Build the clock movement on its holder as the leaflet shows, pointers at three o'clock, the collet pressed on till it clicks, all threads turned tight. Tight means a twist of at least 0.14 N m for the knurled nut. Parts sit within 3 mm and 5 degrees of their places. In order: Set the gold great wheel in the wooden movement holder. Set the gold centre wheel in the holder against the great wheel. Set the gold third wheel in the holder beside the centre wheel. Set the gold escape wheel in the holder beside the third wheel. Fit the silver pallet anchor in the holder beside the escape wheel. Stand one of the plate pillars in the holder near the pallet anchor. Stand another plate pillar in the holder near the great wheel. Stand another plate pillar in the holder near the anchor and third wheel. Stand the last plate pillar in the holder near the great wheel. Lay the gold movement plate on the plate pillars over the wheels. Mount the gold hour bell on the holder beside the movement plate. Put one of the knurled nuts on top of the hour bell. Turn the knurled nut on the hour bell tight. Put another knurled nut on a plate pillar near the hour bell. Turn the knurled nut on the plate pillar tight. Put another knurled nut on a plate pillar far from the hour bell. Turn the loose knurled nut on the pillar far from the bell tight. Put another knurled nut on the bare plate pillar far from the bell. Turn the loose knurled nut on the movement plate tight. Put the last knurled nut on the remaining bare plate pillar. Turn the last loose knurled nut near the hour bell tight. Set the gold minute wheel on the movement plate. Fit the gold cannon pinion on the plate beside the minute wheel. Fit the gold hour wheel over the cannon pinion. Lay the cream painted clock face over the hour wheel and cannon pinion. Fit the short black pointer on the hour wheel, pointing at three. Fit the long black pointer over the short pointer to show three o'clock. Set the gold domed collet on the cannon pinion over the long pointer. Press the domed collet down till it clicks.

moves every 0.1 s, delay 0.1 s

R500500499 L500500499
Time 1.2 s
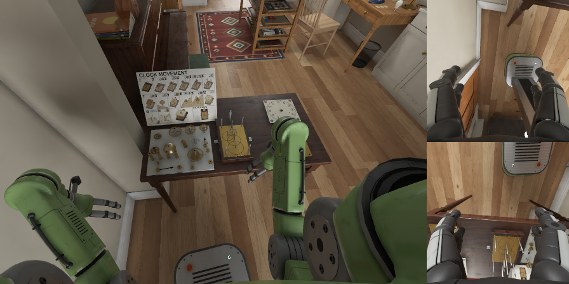C555 R551665329500600500402500478126t518426647i518574647m482574647r482426647e545628257 L399665289500600500598500522126t518574647i518426647m482426647r482574647e448630236

R501499504500501500500 L502498507500504500500
R502497511500502500500 L506495520500509500500
R503496517500503500500 L511493533500514500500
R504496521500504500500 L516492542500518500500
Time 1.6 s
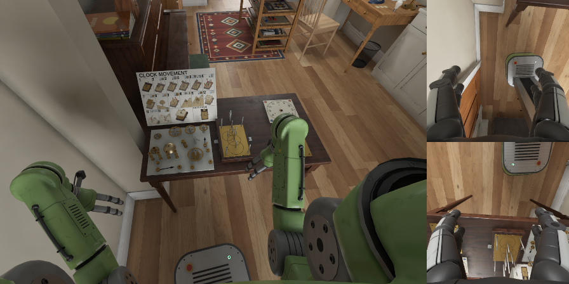C555 R551664333500600500402500480126t518426647i518574647m482574647r482426647e545628260 L400664295500600499599500513126t518574647i518426647m482426647r482574647e446629238

R504495524500505500500 L522492544501520500500
R504494527501505500500 L528492543501521500500
R505494528501505500500 L532492538501523500500
R505494528501505500500 L535493534501526499500
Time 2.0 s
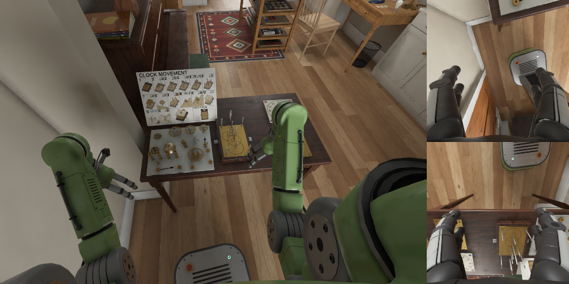C555 R553662343500600500401500487126t518426647i518574647m482574647r482426647e546626270 L411661313499600499598500482126t518574647i518426647m482426647r482574647e442626247

R505493528501505500500 L539495530501527499500
R504494528501505500500 L542496527501525499500
R504494528501505500500 L544496525501523499500
R504494528501505500500 L544496525501522499500e508494518
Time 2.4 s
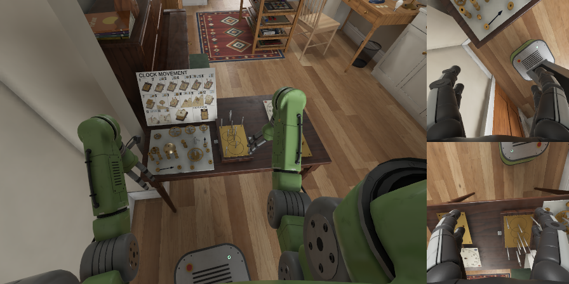C555 R555660356500600499400500495126t518426647i518574647m482574647r482426647e547624283 L427659326500600499585500447126t518574647i518426647m482426647r482574647e443624255

R504494525501505500500 L544497526501522499500e509493520
R503494521501504500500 L544497525501522499500
R503495517501504500500 L539496522501519499500
R503495514501503500500 L530496516501515499500
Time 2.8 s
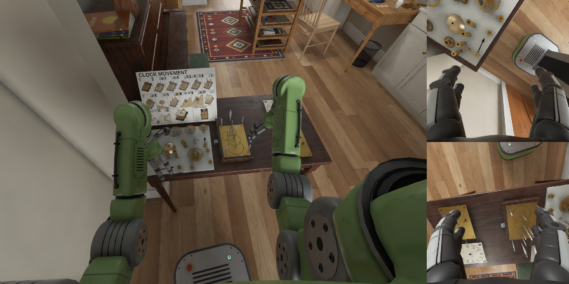C555 R556658367500600500400500502126t518426647i518574647m482574647r482426647e549622294 L446658337500600499563500422126t518574647i518426647m482426647r482574647e447620263

R501497509 L518498509501509500500
L507499503501504500500
R499498499
hold
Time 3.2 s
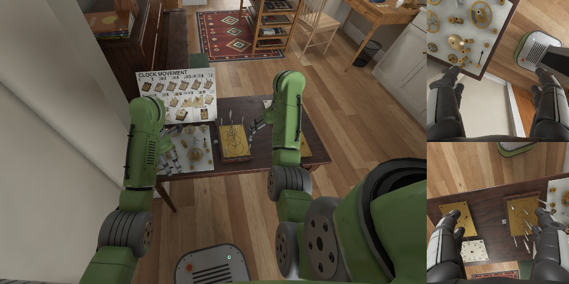C555 R557657370500600500400500504126t518426647i518574647m482574647r482426647e549621298 L453657341499600500554500416126t518574647i518426647m482426647r482574647e450619268

hold
hold
hold
R499499498 L499499498
hold
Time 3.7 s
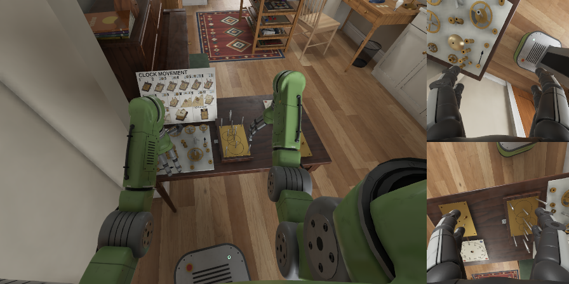C555 R557657371500600500400500504126t518426647i518574647m482574647r482426647e549621298 L453657342500600500554500416126t518574647i518426647m482426647r482574647e450620268

hold
hold
hold
R500499499
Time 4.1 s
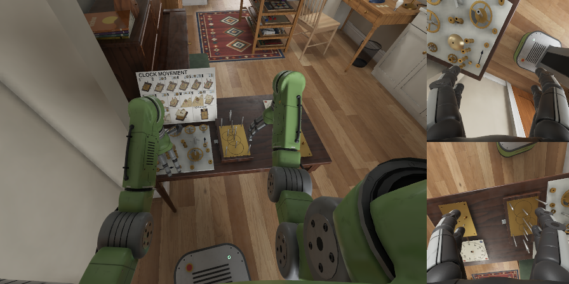C555 R557657370500600500400500504126t518426647i518574647m482574647r482426647e549621298 L453657341500600500554500416126t518574647i518426647m482426647r482574647e450620268

L499500499500501500500
L499501499500502500500
L499501498500504501500
L499502498499506502500
L500503498499508503500
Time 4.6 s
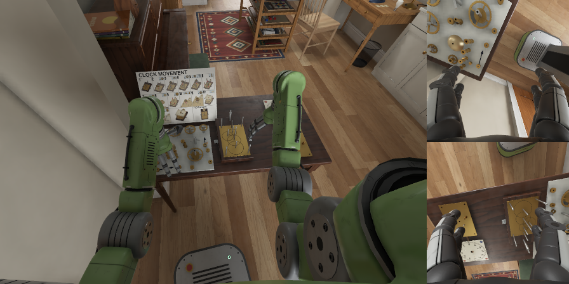C555 R557657370500600500400500504126t518426647i518574647m482574647r482426647e549621298 L453657341499600500551500414126t518574647i518426647m482426647r482574647e450620268

L500503498499510504500
L499505497499513505500
L499505497498515505500
L499506497498517506500e504502500
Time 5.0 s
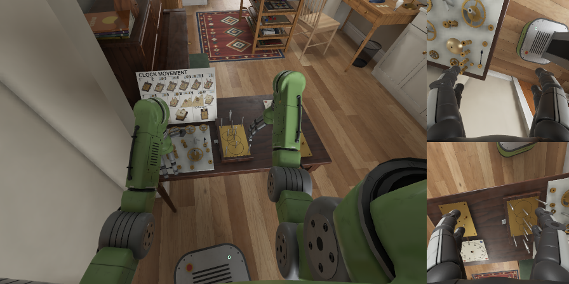C555 R557657370500600500400500504126t518426647i518574647m482574647r482426647e549621298 L452659341493600499537501407126t518574647i518426647m482426647r482574647e451619268

L499506497497519507500e504503500
L499507497496520507500e505502501
L499506497495522508500e505501500
L498507497495525509500e505502499
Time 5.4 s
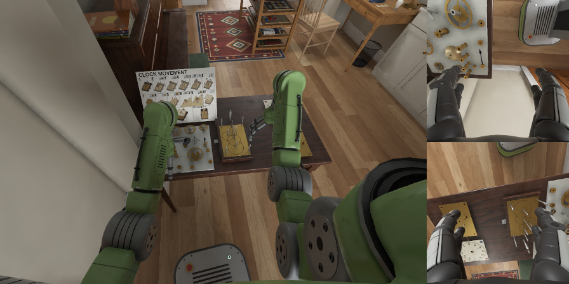C555 R557657370500600500400500504126t518426647i518574647m482574647r482426647e549621298 L452662340483599497510499401126t518574647i518426647m482426647r482574647e452620267

L498506497494527509500e505502499
L498506496492528510500e506502499
L499506497491530510500e507502499
L499506497489532511500e507503498
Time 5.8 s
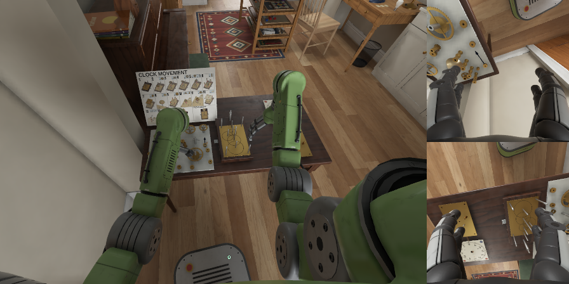C555 R557657370500600500400500504126t518426647i518574647m482574647r482426647e549621298 L451665339469595497472488405126t518574647i518426647m482426647r482574647e455621266

L499504497488533512500e507502498
L500503498486534513500e507502497
L500502499485536515500
L501501500483537516500
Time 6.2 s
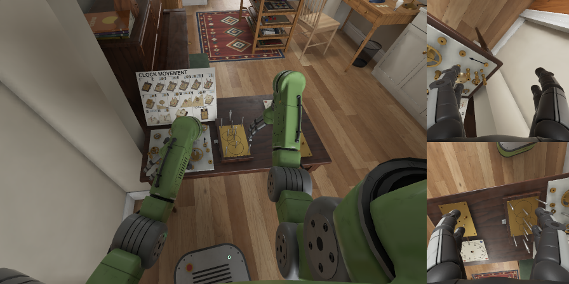C555 R557657370500600500400500504126t518426647i518574647m482574647r482426647e549621298 L450667339452588500434464434126t518574647i518426647m482426647r482574647e458622265

L502500500480537517500e508502497
L503498501478537518500
L505497501477538519500e507504495
L507496502475538521500e507504494
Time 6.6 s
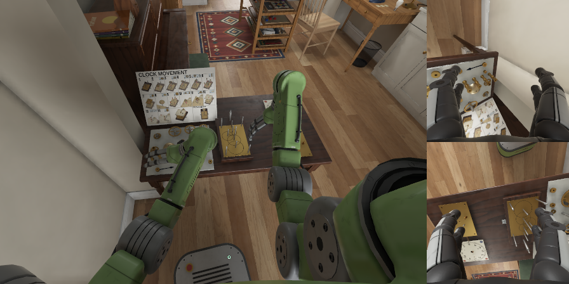C555 R557657370500600500400500504126t518426647i518574647m482574647r482426647e549620298 L451666340433574509425434490126t518574647i518426647m482426647r482574647e461622263

L509495503473538524500e508504494
L511492504472537526500e508503494
L514492503470536528500e507503493
L517490504469535530500e507503493
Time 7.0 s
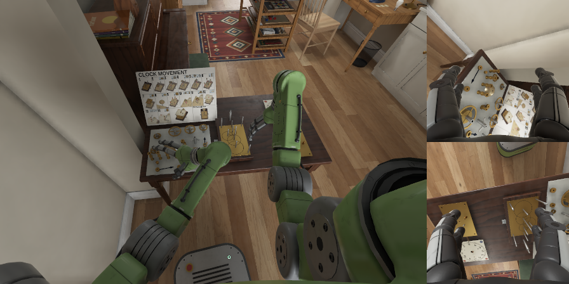C555 R557657370500600500400500504126t518426647i518574647m482574647r482426647e549620298 L454663342420555525464424554126t518574647i518426647m482426647r482574647e464623260

L519488507469535534500e506504492
L521483513469536541500e503505491
L519478522475536545500
L512476531487532539500
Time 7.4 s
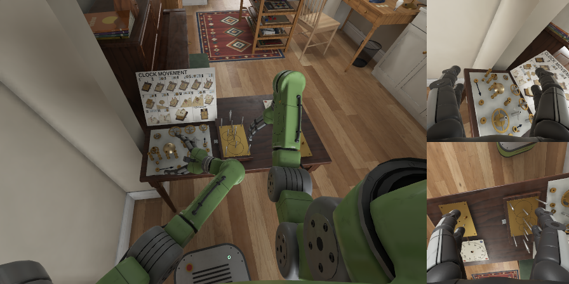C555 R557657370500600500400500504126t518426647i518574647m482574647r482426647e549621298 L463658347418529549536460584126t518574647i518426647m482426647r482574647e466625257

L505480534497527527500
L504484533501525519500
L507489529502525515500e485503490
L511495525500525513500e485502489
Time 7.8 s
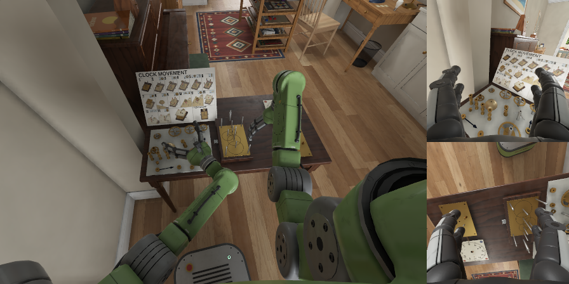C555 R557657370500600500400500504126t518426647i518574647m482574647r482426647e549621298 L468648362438501578578496562126t518574647i518426647m482426647r482574647e462627253

L514501520498526512500e485503488
Re500501501 L517507515497526512500e486502488
L519510511496526510500
L519510508495525507500
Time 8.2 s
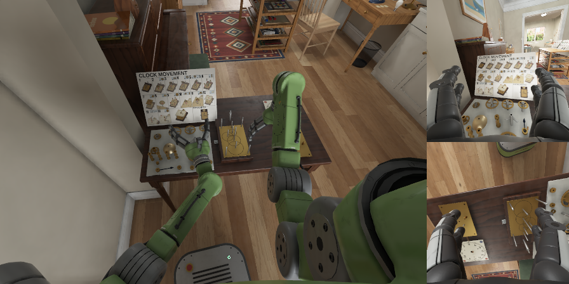C555 R557658370500600500400500504126t518426647i518574647m482574647r482426647e549622298 L476649372471495595594515530126t518574647i518426647m482426647r482574647e456629249

L517506507494524503500
L515500507495523500500
L513494506495521498500
L511492503494520498500
